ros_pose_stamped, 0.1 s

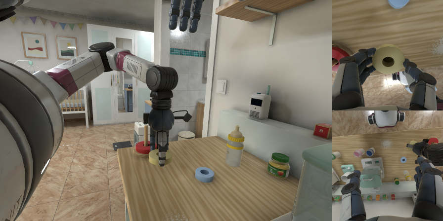R 460 -3 430, 0 0 -100, 0 100 0, 126, tips 0 -75 145, 23 74 147, 0 74 147, -23 74 147. L 466 198 83, 0 0 -100, -26 -97 0, 67, tips 0 44 145, 23 -33 146, 0 -40 147, -23 -34 146. Camera 302 -240 324, 37 91 -21, 93 -37 3
right_pose: {position: {x: 0.4598, y: -0.0033, z: 0.4299}, orientation: {x: 0.000, y: 1.000, z: 0.000, w: 0.000}}
right_gripper: {position: 0.1261}
right_thumb: {thumb_x: 0.0000, thumb_y: -0.0753, thumb_z: 0.1451}
right_index: {index_x: 0.0230, index_y: 0.0736, index_z: 0.1467}
right_middle: {middle_x: 0.0000, middle_y: 0.0736, middle_z: 0.1467}
right_ring: {ring_x: -0.0230, ring_y: 0.0736, ring_z: 0.1467}
left_pose: {position: {x: 0.4659, y: 0.1980, z: 0.0828}, orientation: {x: 0.992, y: -0.129, z: 0.003, w: 0.002}}
left_gripper: {position: 0.0667}
left_thumb: {thumb_x: 0.0000, thumb_y: 0.0443, thumb_z: 0.1448}
left_index: {index_x: 0.0230, index_y: -0.0334, index_z: 0.1462}
left_middle: {middle_x: 0.0000, middle_y: -0.0401, middle_z: 0.1465}
left_ring: {ring_x: -0.0230, ring_y: -0.0335, ring_z: 0.1462}

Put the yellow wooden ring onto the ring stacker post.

right_pose: {position: {x: 0.4603, y: -0.0031, z: 0.4301}, orientation: {x: 0.000, y: 1.000, z: 0.000, w: 0.000}}
left_pose: {position: {x: 0.4668, y: 0.2454, z: 0.1128}, orientation: {x: 0.992, y: -0.129, z: 0.000, w: 0.000}}
left_gripper: {position: 0.0518}
left_thumb: {thumb_x: 0.0000, thumb_y: 0.0089, thumb_z: 0.1359}
left_index: {index_x: 0.0230, index_y: -0.0140, index_z: 0.1414}
left_middle: {middle_x: 0.0000, middle_y: -0.0143, middle_z: 0.1414}
left_ring: {ring_x: -0.0230, ring_y: -0.0162, ring_z: 0.1423}
